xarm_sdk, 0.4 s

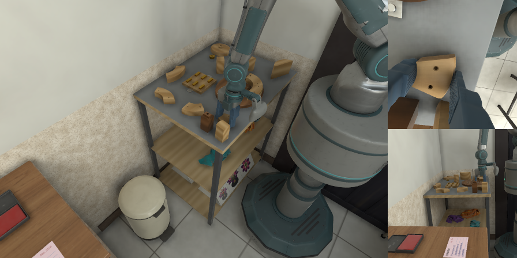R 297 293 22, -6 -1 -100, -99 -15 6, 52. Base. Camera -133 792 705, 54 -39 -75, -59 -81 0
arm.set_servo_cartesian([297.0, 292.6, 22.4, 176.7, 0.0, -81.5])
arm.set_gripper_position(492)
base.move(0.0, 0.0, 0.0)

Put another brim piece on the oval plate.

arm.set_servo_cartesian([297.6, 292.0, 29.3, 176.7, -0.1, -81.8])
arm.set_gripper_position(393)
base.move(0.0, -0.1, 0.0)
